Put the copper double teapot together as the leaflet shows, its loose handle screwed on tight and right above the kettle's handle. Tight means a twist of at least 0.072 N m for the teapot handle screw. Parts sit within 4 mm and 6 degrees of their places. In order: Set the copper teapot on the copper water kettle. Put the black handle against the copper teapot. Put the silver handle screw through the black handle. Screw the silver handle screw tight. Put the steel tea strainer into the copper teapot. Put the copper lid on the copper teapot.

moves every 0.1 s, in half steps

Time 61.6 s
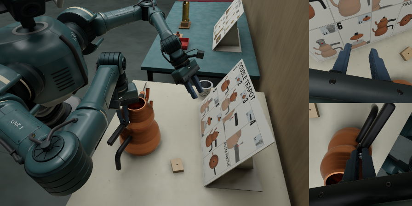C541 R473625373500600500403500477008e461573299 L539631409546582464439500421035e491575500

R502502501500526500500
hold
hold
R502502501500500500508
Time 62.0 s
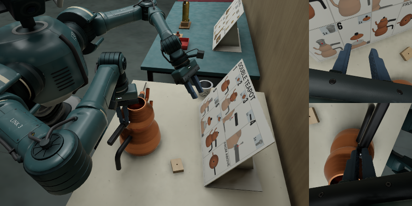C541 R473625373500600500402500482008e461572299 L539631409546582464439500421035e491575500

hold
hold
hold
R500500500501490498500
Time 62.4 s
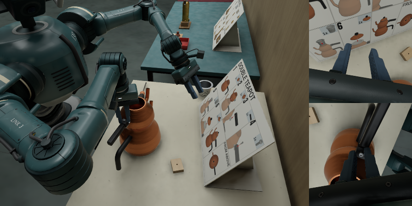C541 R473626373500600500402500482016e461572299 L539631409545582464439500421035e492575500

R500500500500454500500
R500500500500412500500
R500500500500392500500
R500500500502388501500
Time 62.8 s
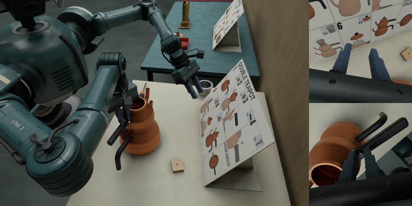C541 R473626373500600501430501428016e461573299 L539631409545582464439500421035e492575500

R500500500501388503500
R500500500500386500500
R499500502500386500500e499500497
R500500500500386500500
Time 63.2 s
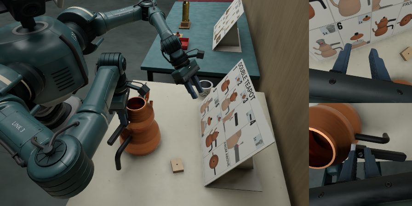C541 R473626373500600501505501400016e461575298 L539631409545582464439500421035e491575500

R500500500500386500500
R500500500500388500500
R500500500499388502500
R500500500501386503500
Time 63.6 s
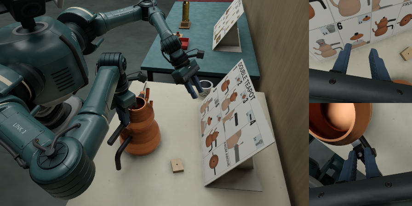C541 R473626373500600501569501428016e461576299 L539631409545582464439500421035e491575500

R500500500502386501500
R500500500500388500500e502504501
R500500500500386500500
R500502500500386500500
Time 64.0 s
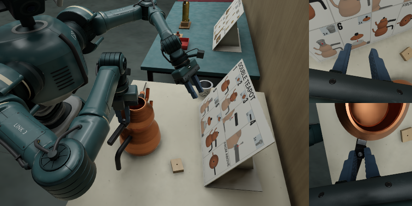C541 R473626373499600501599501512016e462578299 L539631409546582464439500421035e492575500

R500502500502388501500
R500500500500388500500
R500500500499388502500
R500500500499386502500
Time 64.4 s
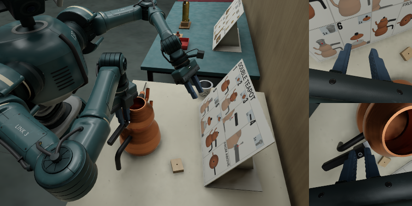C541 R473626373499600501559500581016e462579299 L539631409546582464439500421035e492575500

R500500500500386500500
R500500500500388500500e501496498
R500500500500388500500
R500498500499386502500
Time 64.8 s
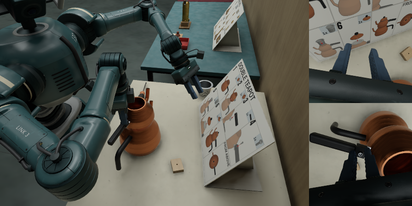C541 R473626373500600501482499598016e462580299 L539631409545582464439500421035e491576500

R500498500499386502500
R500502500499388502500
R500502500502388501500
R500500500502394501500
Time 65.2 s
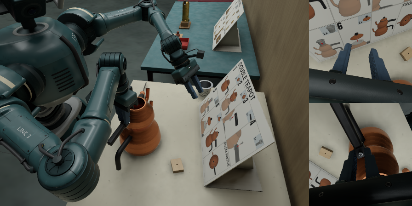C541 R473626373499600501416499554016e462581300 L539631409545582464439500421035e491576500

R501500498500432500500
R500500500498474499500
hold
R500500500500500500500
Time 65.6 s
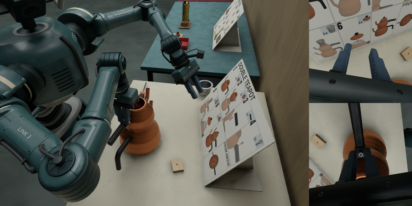C541 R473626373500600500407500536016e462582300 L539631409545582464439500421035e491576500

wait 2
R498498499
R498498499500500500497
R498498499
R500498500500500500497
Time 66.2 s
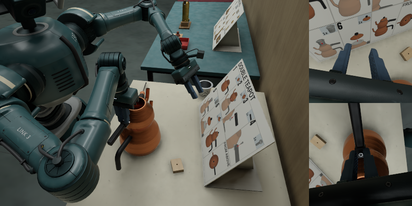C541 R472625373500600500407500536013e462582299 L539631409545582464439500421035e491576500

hold
R500500500500500500497
hold
R500500500500508500500
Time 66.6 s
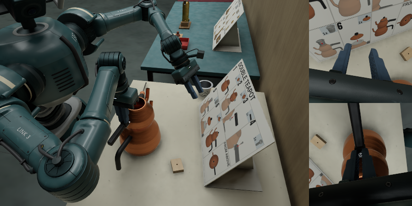C541 R473625373500600500407500536008e462582299 L539631409545582464439500421035e491576500

R500500500500546500500e501490503
R500500500500586500500
R500500500500608500500
R500500500500612500500
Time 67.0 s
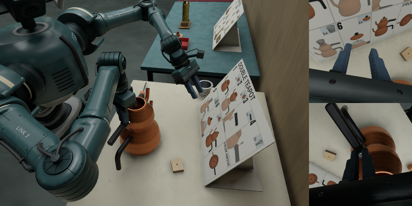C541 R472625373499600500437499577008e462580299 L539631409546582464439500421035e491575500

R500500500500612500500
R500500500500614500500
R500500500498614499500
R500500500498614499500
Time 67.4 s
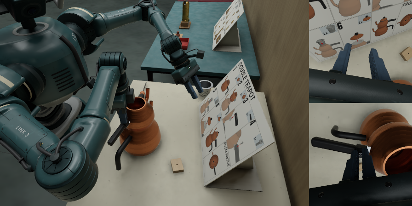C541 R472625373499600500513500599008e462580299 L539631409545582464439500421035e491575500

R500500500501614498500
R500500500501612498500
R500500500500612500500e498488499
R500500500500614500500
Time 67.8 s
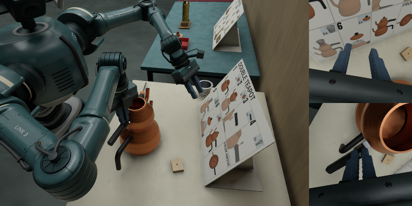C541 R472625373499600501575500567008e462578299 L539631409545582464439500421035e491575500

R500500500498614499500
R500500500498612499500
R500500500500612500500
R500500500501614498500
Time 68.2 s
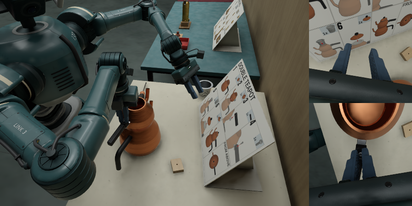C541 R473625373499600501598501481008e461577299 L539631409545582464439500421035e491575500

R499500502500614500500
R499500502498612499500
R502500501498612499500e499486497
R502500501501612498500
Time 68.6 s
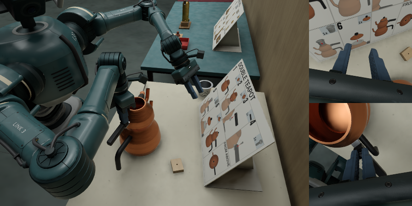C541 R473625373500600501561501421008e461575299 L539631409545582464439500421035e491575500

R500500500501612498500
R500500500500614500500
R500500500500614500500
R500500500498612499500
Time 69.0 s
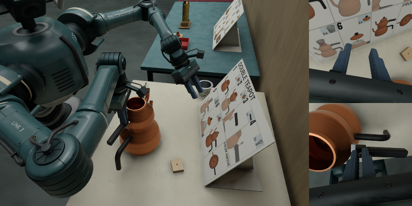C541 R473625373500600502474501404008e461574298 L539631409546582464439500421035e491576500

R502500501498612499500
R502500501500614500500
R502500501500614500500
R500500500500604500500
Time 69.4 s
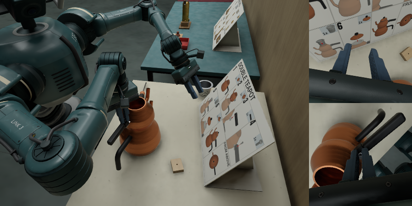C541 R473625373500600501412500453008e461572299 L539631409546582464439500421035e491576500

R500500500500568500500
R500500500500526500500
hold
hold
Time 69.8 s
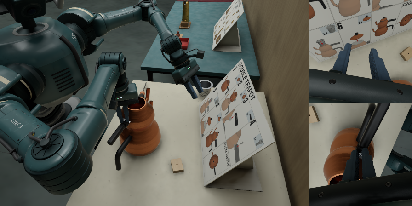C541 R473625373500600501402500481008e461572299 L539631409545582464439500421035e491576500

R500500500500500500508
hold
hold
hold
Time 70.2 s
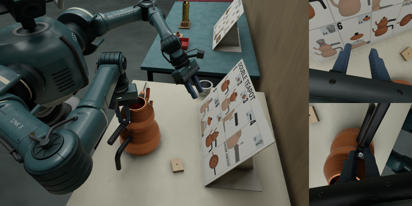C541 R473625373500600501402500481016e461572299 L539631409545582464439500421035e491576500

R500500500500492500500
R500500500500454500500e500496500
R500500500500414500500
R500502500500392500500
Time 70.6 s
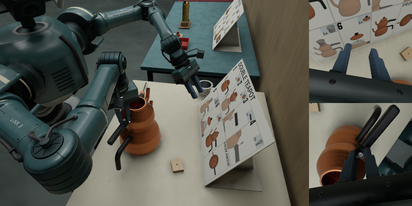C541 R473625373500600501412500452016e461571299 L539631409546582464439500421035e491575500

R500502500500388500500
R500500500500386500500
R500500500500386500500
R500500500502388501500
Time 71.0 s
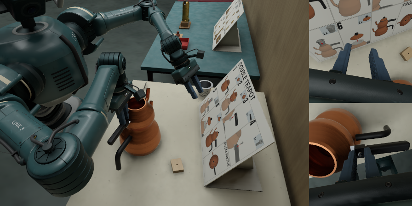C541 R473626373500600501476501403016e461574299 L539631409545582464439500421035e491575500

R500500500502388501500
R500500500500386500500e501502503
R500500500500388500500
R499500502499388502500
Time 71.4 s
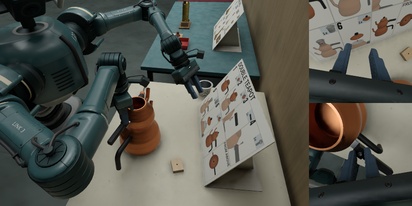C541 R473625373500600502554502416016e461575298 L539631409545582464439500421035e491575500

R500500500499386502500
R500500500500386500500
R500500500502388501500
R500500500502388501500e500504500
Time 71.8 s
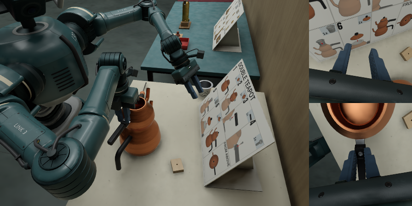C541 R473625373499600501598501481016e462577299 L539631409545582464439500421035e491575500

R500500500500388500500
R500500500500386500500
R500500500500386500500
R500500500500388500500
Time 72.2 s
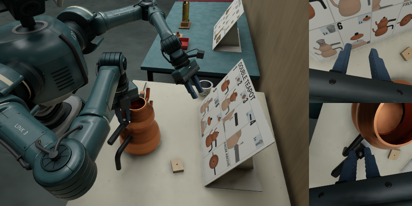C541 R473625373499600501581500559016e462578299 L539631409546582464439500421035e492575500

R500500500500388500500
R500500500499388502500
R500500500499388502500
R500500500499388502500
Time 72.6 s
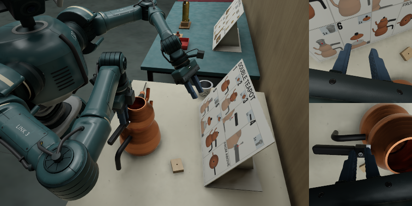C541 R473626373499600500512500599016e462580300 L539631409545582464439500421035e492575500

R500500500502386501500e500496500
R500500500502386501500
R501498498500388500500
R501498498500388500500
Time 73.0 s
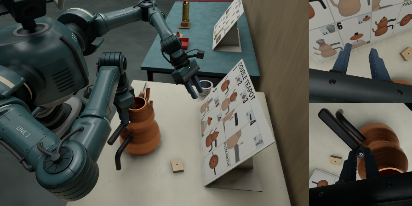C541 R473625373499600501436499577016e462580299 L539631409545582464439500421035e491576500

R500500500500394500500
R500500500500432500500
hold
R500500500500496500500
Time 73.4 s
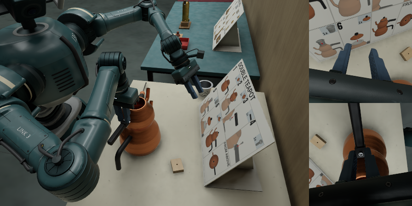C541 R473625373500600501407500536016e462581299 L539631409545582464439500421035e491576500

hold
hold
R500502500
R500504500500500500497
hold
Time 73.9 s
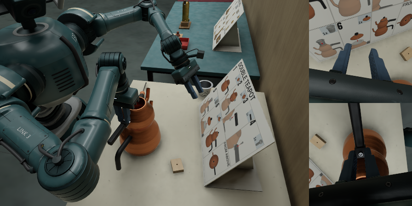C541 R473626373500600501407500536015e462581299 L539631409545582464439500421035e491576500

R500500500500500500497
R500500500500500500497
hold
R500500500500500500497
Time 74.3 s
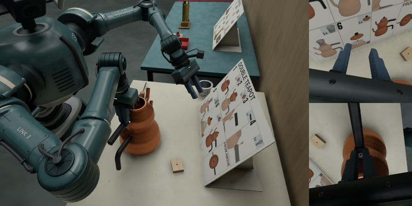C541 R473626373500600501407500536010e462581299 L539631409545582464439500421035e491576500

hold
hold
R500500500500508500500
R500500500500546500500
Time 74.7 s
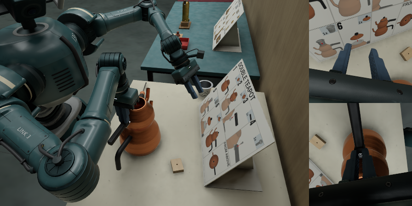C541 R473626373500600501407499538009e462581299 L539631409545582464439500421035e491576500

R500500500498586499500
R500500500498608499500
R500500500500612500500
R500500500500614500500e499488497
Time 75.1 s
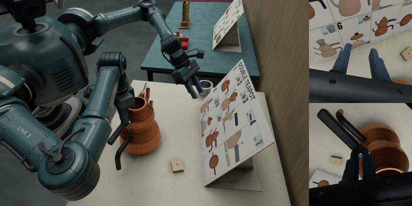C541 R473626373499600500453500589009e462581300 L539631409545582464439500421035e491576500

R500500500500614500500
R500500500501614498500
R500500500501614498500
R500500500500612500500
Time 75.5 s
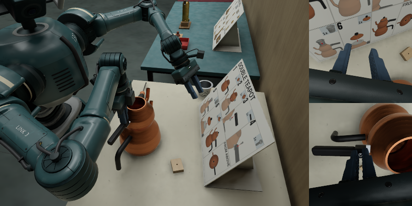C541 R473626373499600501534499594009e462579299 L539631409545582464439500421035e491576500

R500500500500612500500
R500500500500612500500
R500500500498612499500
R500500500498612499500
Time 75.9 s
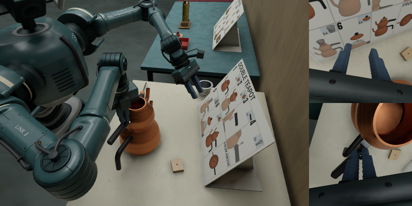C541 R473626373499600501591501541009e462578299 L539631409545582464439500421035e491576500

R500500500500614500500
R498500499501614498500
R498500499500612500500
R500500500500612500500
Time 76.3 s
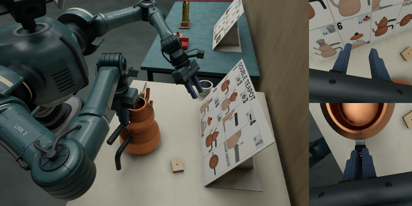C541 R473626373499600502592501461009e461578299 L539631409545582464439500421035e491576500

R500500500498614499500
R500500500498614499500e499486497
R500500500500612500500
R500500500501612498500
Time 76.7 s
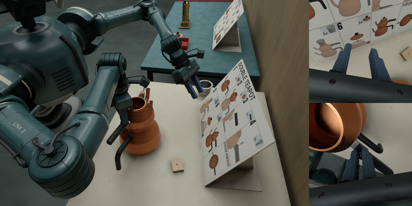C541 R473626373500600502534502406009e461575298 L540631409546582464439500421035e491575500

R500500500498612499500
R500500500498614499500
R500500500500614500500
R500500500500612500500
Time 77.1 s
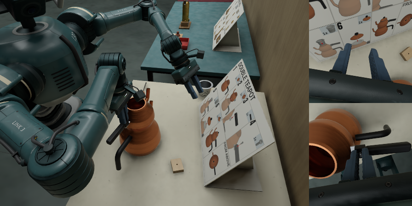C541 R473626373500600501455501411009e461574299 L539631409545582464439500421035e491575500

R500500500500612500500
R500500500498612499500e501484503
R500500500498606499500
R500500500500568500500
